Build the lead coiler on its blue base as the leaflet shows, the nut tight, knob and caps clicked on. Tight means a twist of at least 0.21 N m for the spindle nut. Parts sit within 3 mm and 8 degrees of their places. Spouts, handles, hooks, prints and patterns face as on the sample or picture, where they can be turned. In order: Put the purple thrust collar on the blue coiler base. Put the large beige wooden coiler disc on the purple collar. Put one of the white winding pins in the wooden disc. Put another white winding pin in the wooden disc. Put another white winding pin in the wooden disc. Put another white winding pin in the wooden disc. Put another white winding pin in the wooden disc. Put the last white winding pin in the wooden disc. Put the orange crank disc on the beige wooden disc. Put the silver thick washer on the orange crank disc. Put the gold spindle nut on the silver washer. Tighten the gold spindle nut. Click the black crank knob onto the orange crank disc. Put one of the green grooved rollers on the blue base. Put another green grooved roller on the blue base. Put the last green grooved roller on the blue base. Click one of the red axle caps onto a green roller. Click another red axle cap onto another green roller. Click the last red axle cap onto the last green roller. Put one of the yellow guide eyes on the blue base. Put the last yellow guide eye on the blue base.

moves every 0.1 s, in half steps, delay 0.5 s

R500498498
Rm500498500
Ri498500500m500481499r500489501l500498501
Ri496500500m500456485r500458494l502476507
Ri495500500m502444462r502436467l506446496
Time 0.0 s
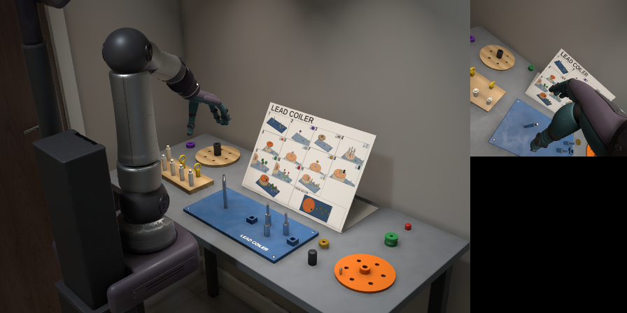C526 R470661638500600500574500567096t515488623i521606624m504606625r487607622l472604602e440575536

R501500496m502457456r503448447l507438468
Ri498500500m502481468r502475456l504461454
Rl502488462
Rm500499494
Rm500500495r500501495l501500494
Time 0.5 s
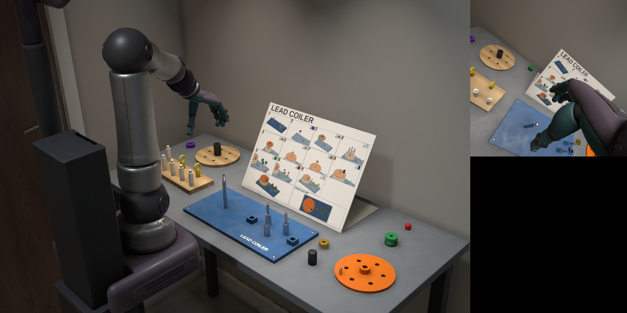C526 R470661638500600500574500568077t515488623i517605624m505553601r488551604l476564606e440575536

Rl500500498 B499504500
B497513500
B493527500
B489540500
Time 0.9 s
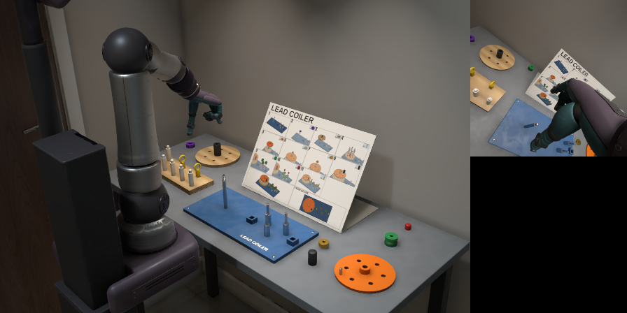C526 R470661638500600500574500568072t515488623i516605624m506543578r490539571l479539562e440575536

B487551499
B485558499
B484562499
B483563500
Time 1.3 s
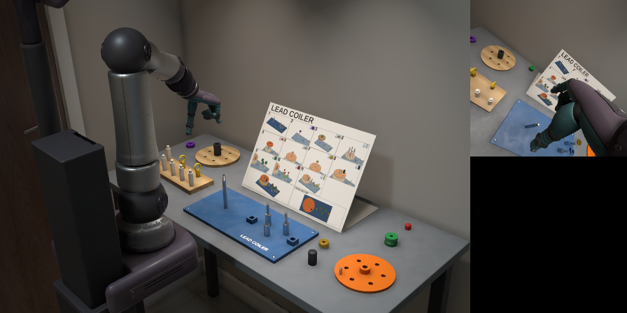C526 R467661640500600500574500568072t515488623i516605624m506544574r490540567l478539560e436575539

B484561500
B486556500
B488548499
B491537499
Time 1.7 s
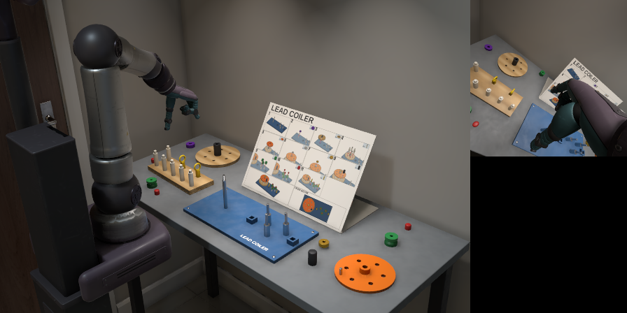C526 R444661655500600500574500567072t515488623i516605624m506544574r490540567l478539560e416575551

B494524500
B497511500
hold
hold
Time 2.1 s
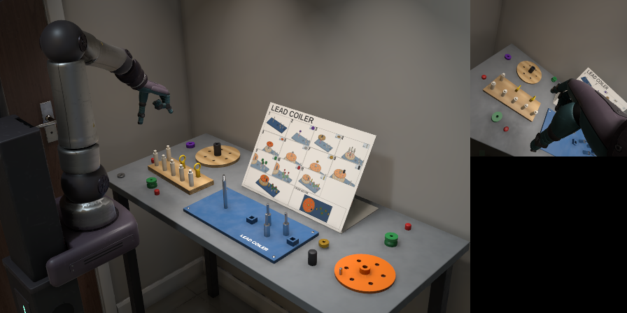C526 R426661667500600500574500567072t515488623i516605624m506544574r490540567l478539560e396575565

hold
hold
hold
hold
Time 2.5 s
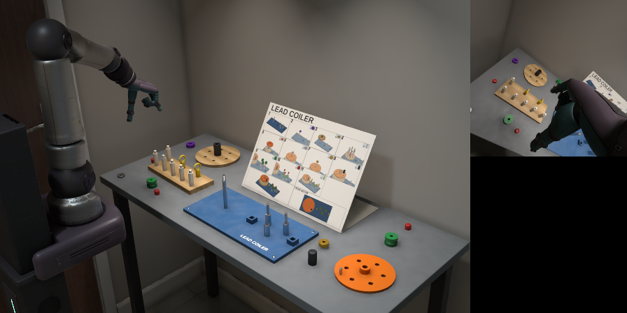C526 R421661670500600500574500567072t515488623i516605624m506544574r490540567l478539560e390575568

hold
hold
R500506498e500506500
R500518498e500520500
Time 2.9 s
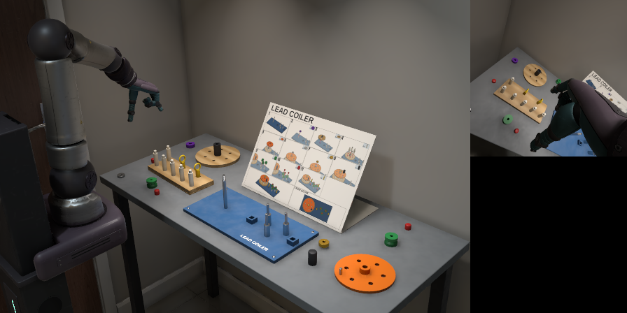C526 R421661670500600500574500567072t515488623i516605624m506544574r490540567l478539560e390575568

R500536498e500538500
R501552496e500550500
R501566496e501556504
R501566496e501556504
R500560498e501556502
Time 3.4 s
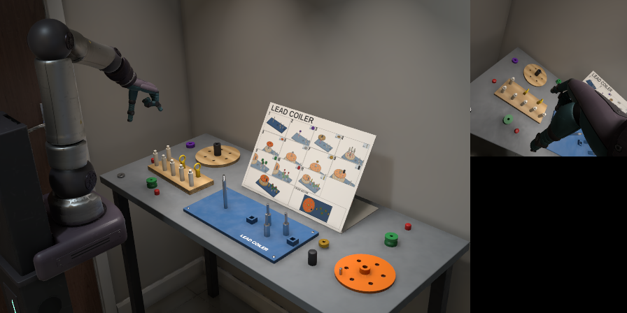C526 R421662670500600500574500567072t515488623i516605624m506544574r490540567l478539560e390576568

R500552498e500556500
R500552498e500556500
R501552496e500556500
R501554496e500554500
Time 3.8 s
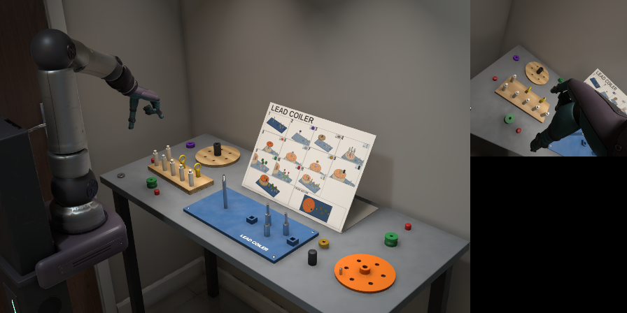C526 R421671670500600500574500567072t515488623i516605624m506544574r490540567l478539560e390584569

R501552496e500554500
R499548498e499554498
R499538498e497552495
R500522498e499536496
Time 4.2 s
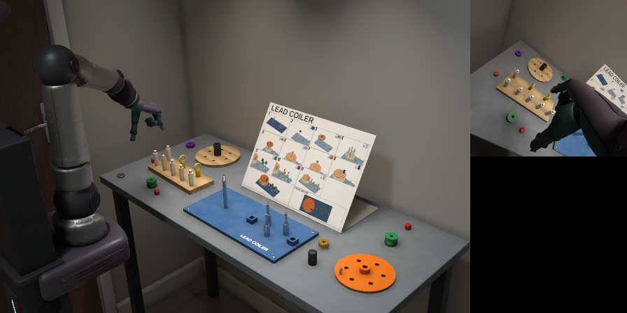C526 R421680670500600500574500567072t515488623i516605624m506544574r490540567l478539560e390593569

hold
hold
hold
hold
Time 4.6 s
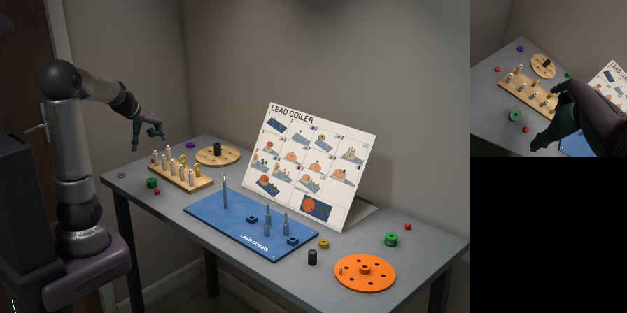C526 R421690670500600500574500567072t515488623i516605624m506544574r490540567l478539560e390602569

R503496507505498505500t500509501i499491501
R510492521508496508500t500512501i499489501
R521496552514494511500t500513501i500487501
R532504583515492514500t500512500i500487500
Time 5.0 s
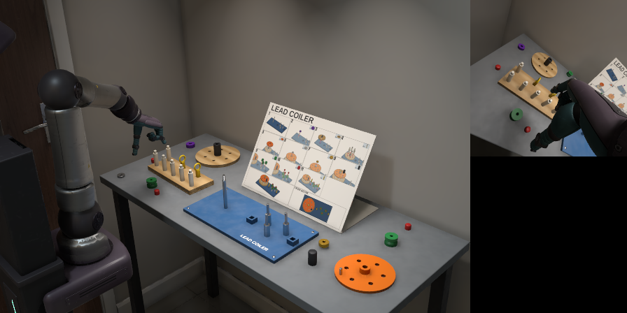C526 R421691670500600500574500567072t515488623i516605624m506544574r490540567l478539560e390605568

R539514608515492514500t500513500i500487500
R542522619513494513500t500509500i500494500
R542526621512494511500t500514500i501488500m500500499r500500498l501500499
R542530621510496509500t500503500i500496500m501500500r500500499l501500500
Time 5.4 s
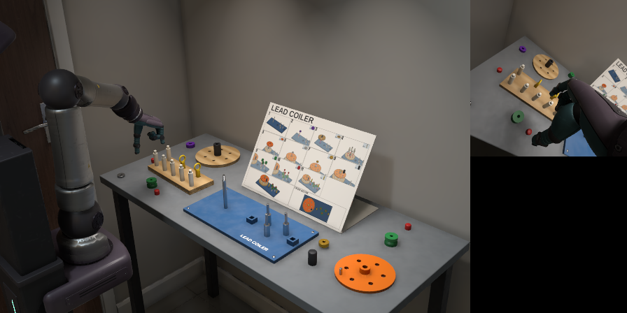C526 R422690675495600504572500569053t515500624i515592625m506544574r490540567l478539560e391605570

R540530620510496509500t500508499i500491499
R540532620511496507500t500499500i500502500
R540532620510496509500t500499500i500502500
R540534618510496509500m499500500
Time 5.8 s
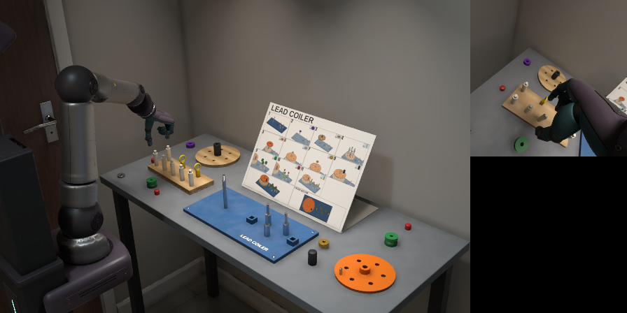C526 R428693693488599510570501572036t515512624i515582625m506544574r490540566l479539560e399608586

R540538618510496509500
R540540618510496509500
R541544616512494509500
R539548614512494511500
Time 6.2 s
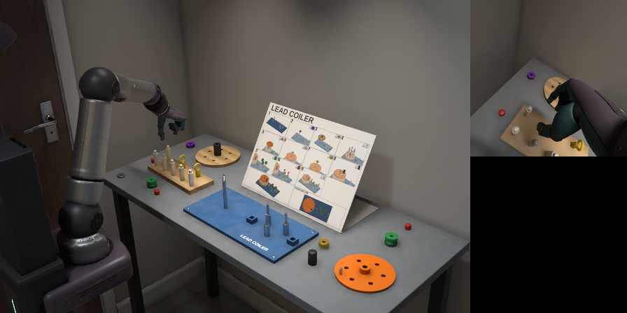C526 R435699716483597515568501574031t515515624i515578625m507544574r490540566l479539560e408616603

R537556607515494514500
R533562598515492516500
R526564572517492516500
R520556546515494516500
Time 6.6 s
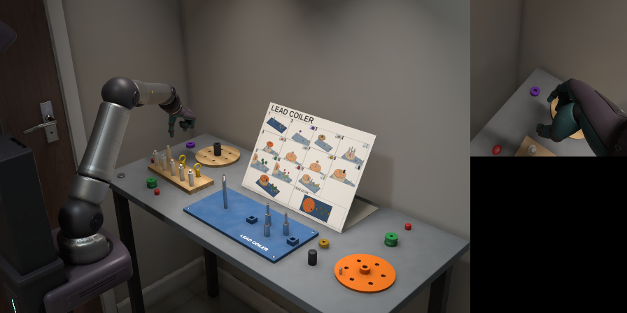C526 R440705734478596519566501575032t515515624i515579625m506544574r490540566l479539560e417629619

R510536521
hold
R500502500
hold
